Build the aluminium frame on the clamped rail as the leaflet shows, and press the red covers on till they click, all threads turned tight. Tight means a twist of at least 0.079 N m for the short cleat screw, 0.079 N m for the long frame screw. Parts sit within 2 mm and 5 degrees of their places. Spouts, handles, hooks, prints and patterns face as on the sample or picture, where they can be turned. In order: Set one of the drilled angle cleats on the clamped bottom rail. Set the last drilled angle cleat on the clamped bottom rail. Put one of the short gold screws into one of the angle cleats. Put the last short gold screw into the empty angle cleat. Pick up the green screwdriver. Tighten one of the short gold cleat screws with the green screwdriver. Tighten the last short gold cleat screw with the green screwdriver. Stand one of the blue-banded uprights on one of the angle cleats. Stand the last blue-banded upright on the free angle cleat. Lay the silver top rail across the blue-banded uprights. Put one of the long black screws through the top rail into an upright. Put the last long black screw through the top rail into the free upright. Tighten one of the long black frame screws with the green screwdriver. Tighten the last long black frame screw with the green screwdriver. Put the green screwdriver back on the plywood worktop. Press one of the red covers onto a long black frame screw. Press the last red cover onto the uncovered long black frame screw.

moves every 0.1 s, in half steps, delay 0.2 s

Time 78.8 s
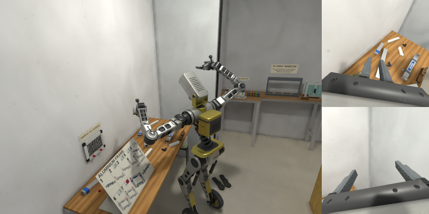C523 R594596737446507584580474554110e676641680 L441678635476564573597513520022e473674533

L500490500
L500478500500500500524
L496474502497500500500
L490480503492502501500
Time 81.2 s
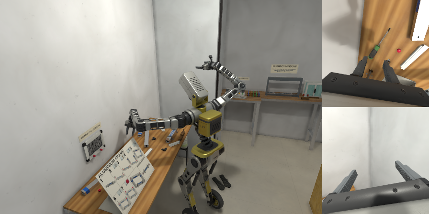C523 R595596737446507584580474554110e676641680 L414729630474593475592517465046e453673576

L483548482467514507500
L483548482466514504500
L483548482466512504500
L485548483467512507500
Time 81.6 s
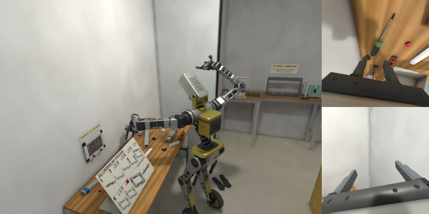C523 R595596737446507584580474554110e676641680 L410740626466583455587510452046e453677584

L485548486469512507500
L487546487474512505500
L492538491483506502500
L497526498493502502500
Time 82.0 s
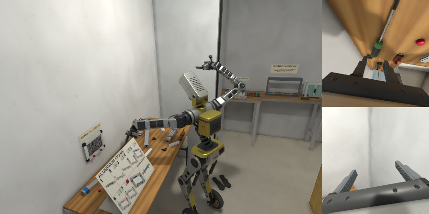C523 R595596737446507584580474554110e676641680 L407750622458569441583501444046e454683593

L500514500
hold
hold
hold
